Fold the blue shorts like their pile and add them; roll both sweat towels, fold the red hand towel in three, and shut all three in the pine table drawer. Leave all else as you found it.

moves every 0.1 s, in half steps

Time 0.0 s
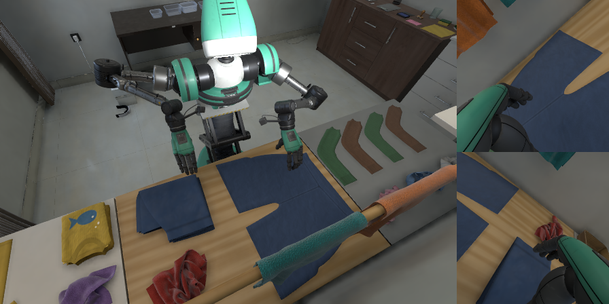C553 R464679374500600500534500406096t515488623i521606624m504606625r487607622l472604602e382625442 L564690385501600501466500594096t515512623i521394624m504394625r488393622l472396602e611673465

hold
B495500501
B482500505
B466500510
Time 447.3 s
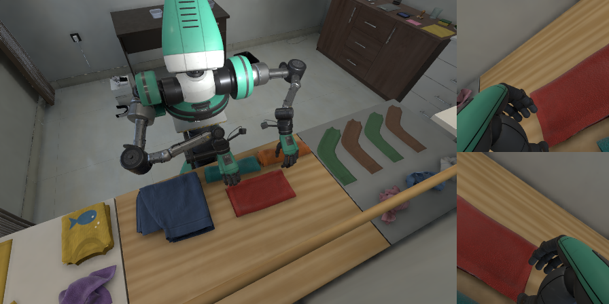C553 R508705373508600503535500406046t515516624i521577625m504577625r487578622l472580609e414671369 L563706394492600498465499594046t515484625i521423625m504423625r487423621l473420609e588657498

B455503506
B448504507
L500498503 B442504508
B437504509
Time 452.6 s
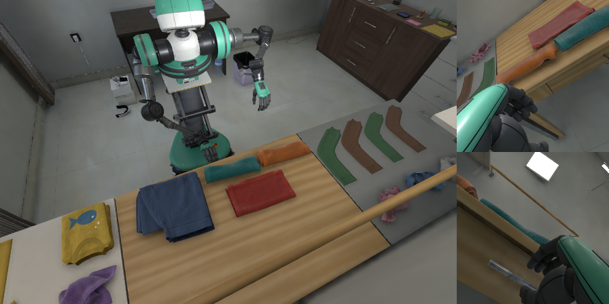C553 R485753422536542417517409461029t515526624i521569625m504572625r487573622l472575609e402697466 L545706487492600496457500590046t515484625i521423625m504423625r487423621l473420609e560657595

R510512473m500501500
R509512476
R507510480
R507508485
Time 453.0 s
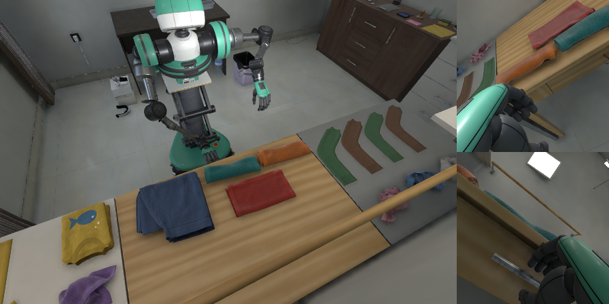C553 R487755417536542417517409461036t515522625i521572625m504572625r487573622l472575609e406698467 L545706487492600496457500590046t515484625i521423625m504423625r487423621l473420609e560657595

R504504489
hold
R502500499498500501500
hold
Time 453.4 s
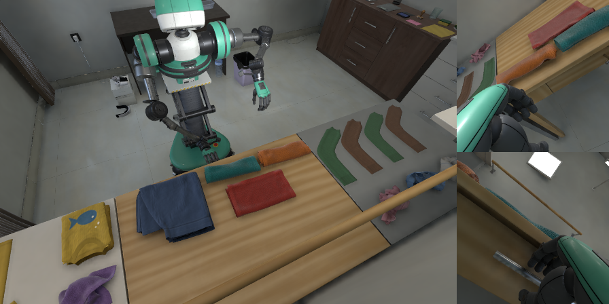C553 R488756415536542417517409462036t515522625i521572625m504573625r487573622l472575609e407699468 L545706487492600496457500590046t515484625i521423625m504423625r487423621l473420609e560657595

hold
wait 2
Rt500506500i500496500m500495500r500495500l500495500
hold
Rt500506500i500496500m500495500r500495500l500495500
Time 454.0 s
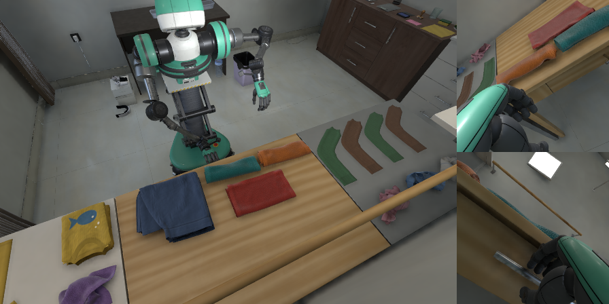C553 R488756415536542417517409462027t515527625i521569625m504568625r487569622l472571609e407699468 L545706487492600496457500590046t515484625i521423625m504423625r487423621l473420609e560657595

Rt500506500i500496500m500495500r500495500l500495500
Rt500505500i500496500m500495500r500495500l500495500
Rt500505500i500496500m500495500r500495500l500495500
Rt500505500i500496500m500495500r500495500l500495500
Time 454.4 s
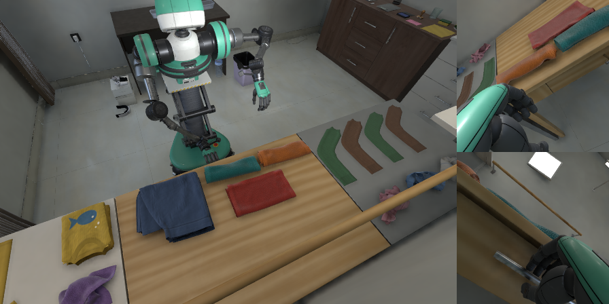C553 R488756415536542417517409462016t515532625i521565625m504563625r487563622l472565609e407699468 L545706487492600496457500590046t515484625i521423625m504423625r487423621l473420609e560657595

Rt500505500i500496500m500495500r500495500l500495500
Rt500505500i500496500m500495500r500495500l500495500
Rt500505500i500496500m500495500r500497500l500495500
Rt500506499i500496500m500500499r501500500l501495500
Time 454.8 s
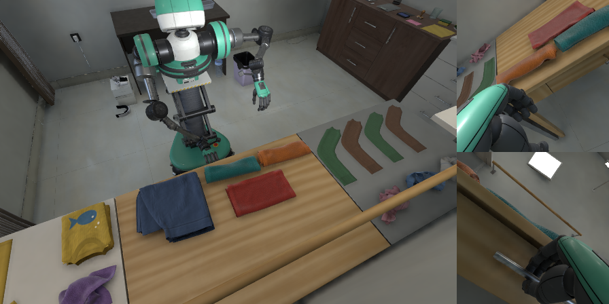C553 R488756415536542417517409462007t515537625i521560625m504558626r487559622l472559609e407699468 L545706487492600496457500590046t515484625i521423625m504423625r487423621l473420609e560657595

Rt500501499i500496500m500500499l501495500
Rt500502499i500499500m500498499r500498499
Rt501515495i500494498m500494498r500496499
Rt503528489i500488495m500491497r500495498
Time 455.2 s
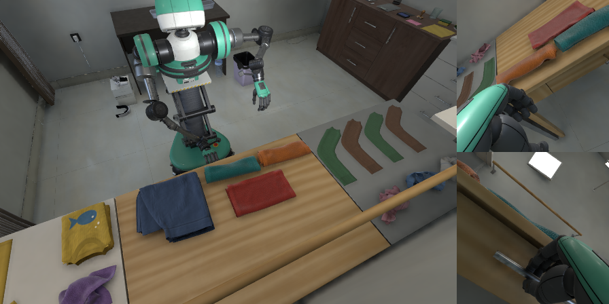C553 R488756415536542417517409462005t515539624i521558625m504558625r487559622l473555609e407699468 L545706487492600497457500590046t515484625i521423625m504423625r487423621l473420609e560657595

Rt505536482i499483492m501489495r501494498
Rl500498499
hold
hold
Rt504533483l501497499
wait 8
R498496504t505534482l500498500
R496496508
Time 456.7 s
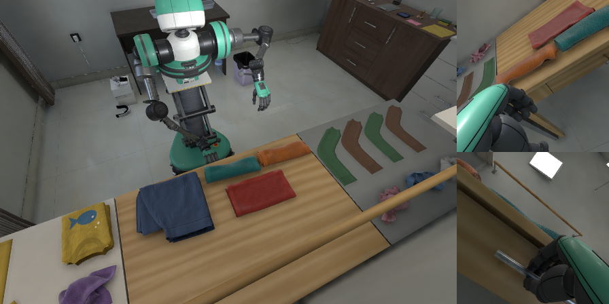C553 R488756415536542417518409462002t515540624i520558625m505557625r488559622l472556609e407699468 L545706487492600497457500590046t515484625i521423625m504423625r487423621l473420609e560657595

R496496511
R492496516
R489496523
R487496529
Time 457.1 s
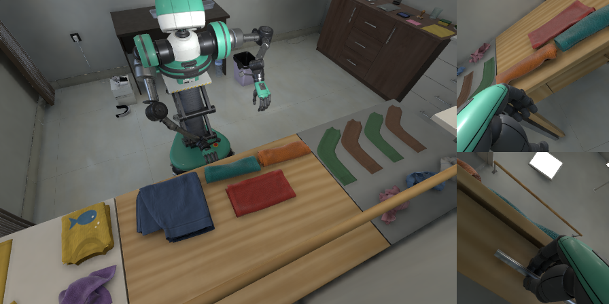C553 R488756416536542417518409462002t515541624i520558625m505558626r488560622l472556610e406699468 L545706487492600497457500590046t515484625i521423625m504423625r487423621l473420609e560657595

R484496539
R480496544
R478496548
R478496551
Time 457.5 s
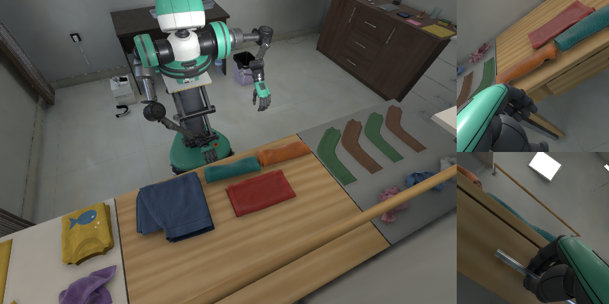C553 R485757422536542417518409462002t515541624i520558625m505558626r488560622l472556610e403699468 L545706487492600497457500590046t515484625i521423625m504423625r487423621l473420609e560657595

R476496552
R476496555
R476496555
R474496556
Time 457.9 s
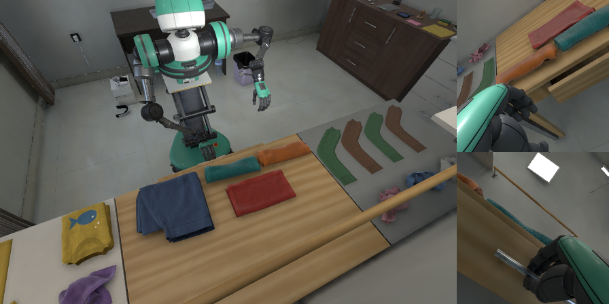C553 R481757430536542417518409462002t515541624i520559625m505558626r488560622l473556610e400700468 L545706487492600497457500590046t515484625i521423625m504423625r487423621l473420609e560657595

R474496556
R474494556
R475494553
R475494553
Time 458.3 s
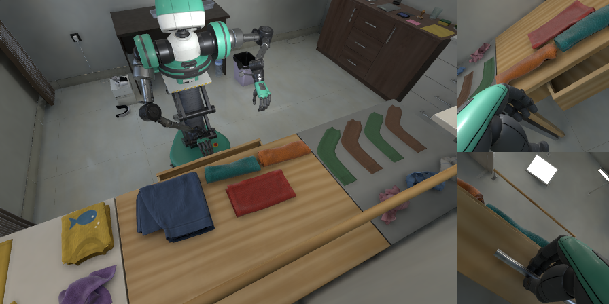C553 R478757438536542417518409462002t516541624i520558625m505558626r488560622l473556610e397702469 L545706487492600497457500590046t515484625i521423625m504423625r487423621l473420609e560657595

R474496556
R474494556
R476494552
R477494547
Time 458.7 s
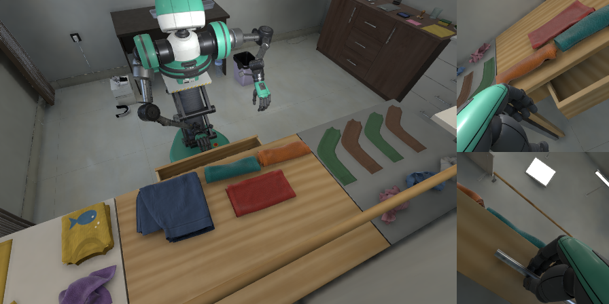C553 R475757445536542417518409462002t515541624i520558625m505558626r488560622l473556610e394703471 L545706487492600497457500590046t515484625i521423625m504423625r487423621l473420609e560657595

R479494543
R481494539
R485494531
hold
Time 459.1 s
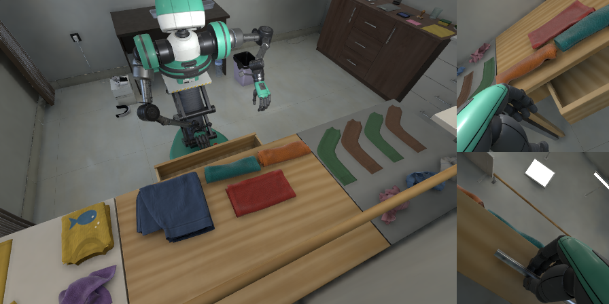C553 R473757450536542417518409462002t516541624i520558625m505558626r488560622l473556610e393704472 L545706487492600497457500590046t515484625i521423625m504423625r487423621l473420609e560657595

hold
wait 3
B498500500
B496500500
B495500500
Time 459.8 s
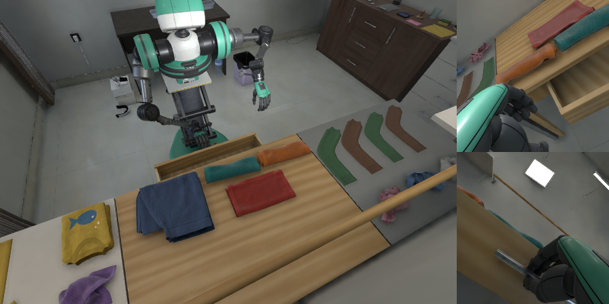C553 R473757451536542417518409462002t515541624i520558625m505558626r488560622l473556610e393704472 L545706488492600497457500590046t515484625i521423625m504423625r487423621l473420609e559657595

B494500500
B493500500
B492500500
B491500500
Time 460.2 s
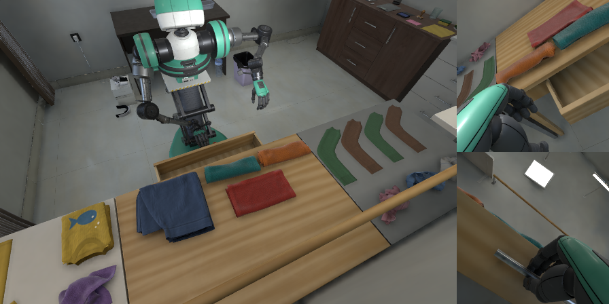C553 R471757453536542417518409462002t515541624i520558625m505558626r488560622l473556610e392704475 L543706491492600497457500590046t515484625i521423625m504423625r487423621l473420609e558657598

B489500500
B488500500
B488500500
B487500500
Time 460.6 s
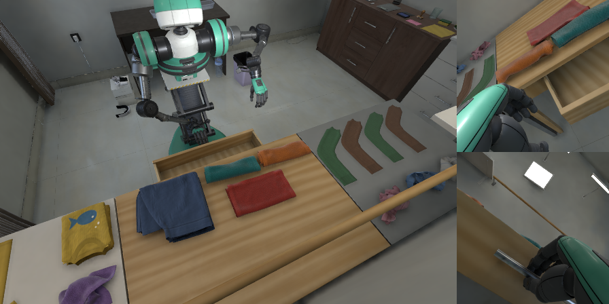C553 R469757458536542417518409462002t516541624i520558625m505558626r488560622l473556610e390704479 L541706495492600497457500590046t515484625i521423625m504423625r487423621l473420609e556657602

B486500500
B485500500
B485500500
B484500500
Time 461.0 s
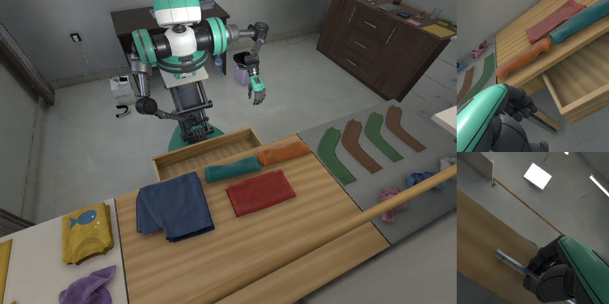C553 R467757464536542417518409462002t515541624i520558625m505558626r488560622l473556610e387704485 L539706501492600497457500590046t515484625i521423625m504423625r487423621l473420609e554657608

B483500500
B483499499
B483499499
B483500500
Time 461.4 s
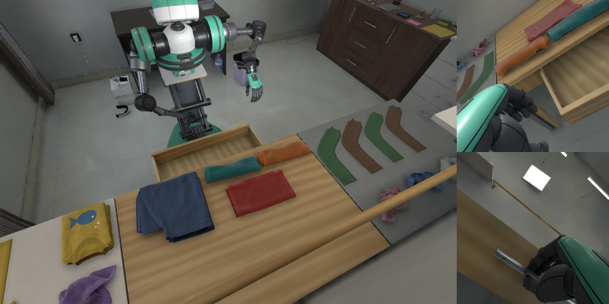C553 R464757471536542417518409462002t516541624i520558625m505558626r488560622l473556610e384704491 L536706508492600497457500590046t515484625i521423625m504423625r487423621l473420609e551657614

B483500500
B483500500
B482500500
B482500500
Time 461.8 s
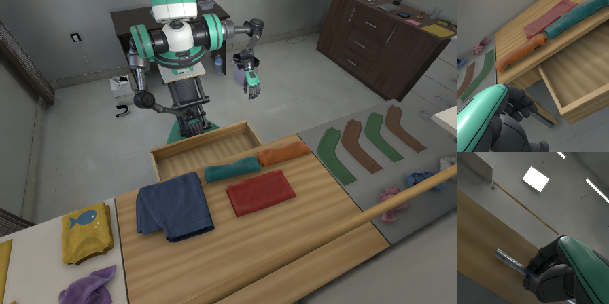C553 R461757477536542417518409462002t516541624i520558625m505558626r488560622l473556610e381704498 L533706514492600497457500590046t515484625i521423625m504423625r487423621l473420609e548657621

B483500500
B483500500
B483500500
B484500500
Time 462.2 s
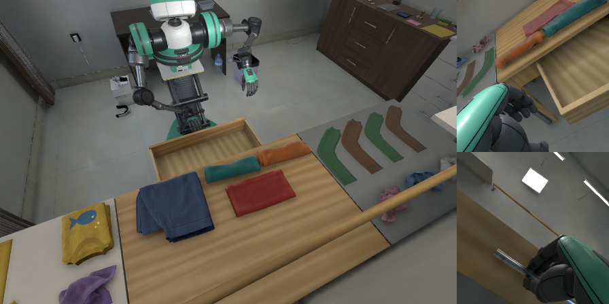C553 R458757484536542417518409462002t516541624i520558625m505558626r488560622l473556610e378704505 L530706521492600497457500590046t515484625i521423625m504423625r487423621l473420609e545657628

B485500500
B485500500
B486500500
B487500500
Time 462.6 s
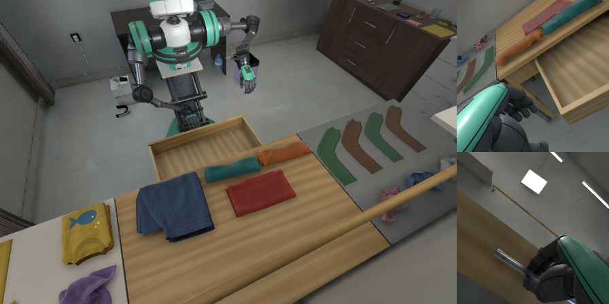C553 R456757490536542417518409462002t516541624i520558625m505558626r488560622l473556610e376704511 L528706527492600497457500590046t515484625i521423625m504423625r487423621l473420609e543657634

B487500500
B488500500
B489500500
B491500500
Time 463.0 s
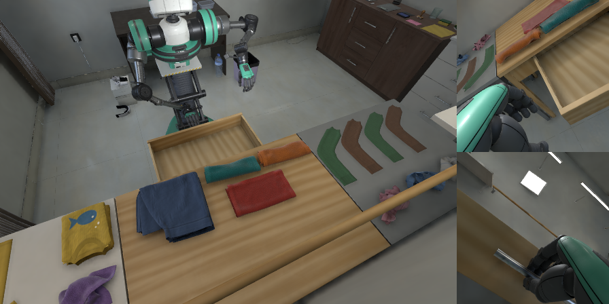C553 R454757494536542417518409462002t516541624i520558625m505558626r488560622l473556610e374704515 L526706531492600497457500590046t515484625i521423625m504423625r487423621l473420609e541657638

B492500500
B493500500
B493500500
B494500500
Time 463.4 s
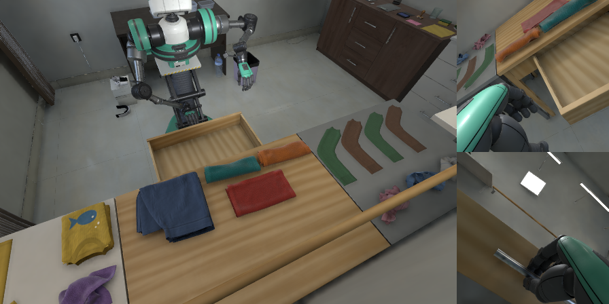C553 R452757497536542417518409462002t516541624i520558625m505558626r488560622l473556610e373704518 L524706534492600497457500590046t515484625i521423625m504423625r487423621l473420609e540657641

B496500500
B498500500
hold
hold
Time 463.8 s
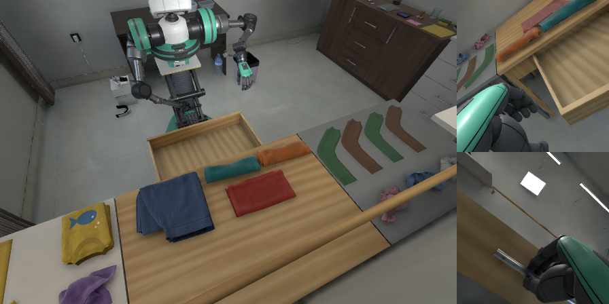C553 R452757498536542417518409462002t516541624i520558625m505558626r488560622l473556610e372704519 L524706535492600497457500590046t515484625i521423625m504423625r487423621l473420609e539657642

hold
hold
R498498504500500500500
hold
hold
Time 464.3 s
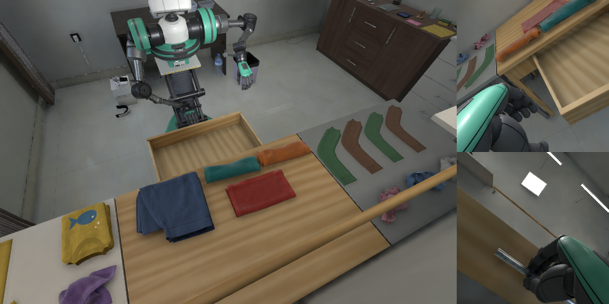C553 R452757498535542417519409462002t516541624i520558625m505558626r488559622l472556610e372704519 L524706535492600497457500590046t515484625i521423625m504423625r487423621l473420609e539657642

hold
R500500500500500500500
hold
R498498501
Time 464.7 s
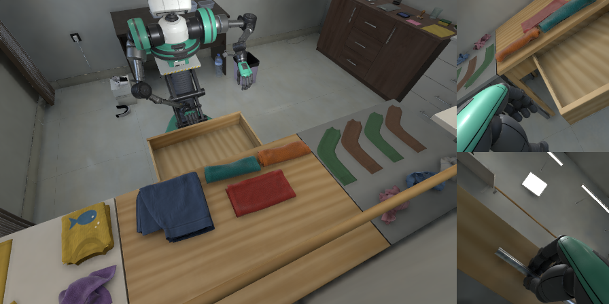C553 R452757497535542416520409463001t516542624i520558625m505557625r488559622l472556610e372704519 L524706535492600496457500590046t515484625i521423625m504423625r487423621l473420609e539657642

hold
R500500500500500500500
hold
hold
hold
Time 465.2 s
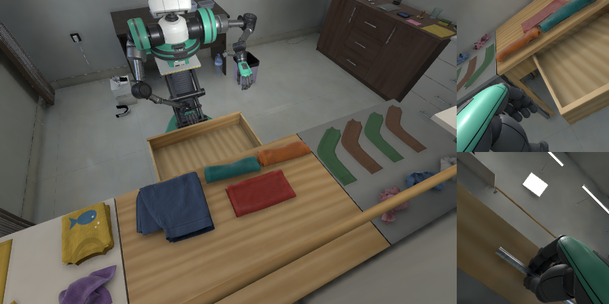C553 R452757497534542416521410463000t516542624i520558625m505557625r488559622l472556609e373704519 L524706535492600497457500590046t515484625i521423625m504423625r487423621l473420609e539657642

Rt503526488i500486495m500492497r500495498l501498499
Rt501510496i500495498m500497499r500498499l500499500
Rt500499500i500501500m500501500r500501500l500501500
Rt500499500i500501500m500502500l500502500
Rt500499500i500502500m500502500r500502500l500503500
Rt500498500i500502500m500502500r500503500l500503500
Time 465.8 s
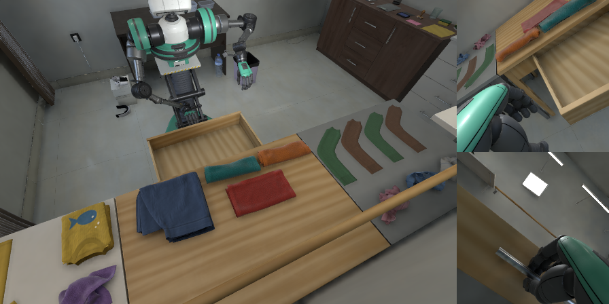C553 R452757497535542416520409463005t515539624i520560625m504559626r487561622l472558609e373704519 L524706535492600497457500590046t515484625i521423625m504423625r487423621l473420609e539657642

Rt500494500i500505500m500505500r500505500l501504500
Rt500486500i500511500m500510499r500509500l500511500
Rt500482500i501516500m500513499r500512499l500514500
Rt500483500i501514500m500513499l500512500
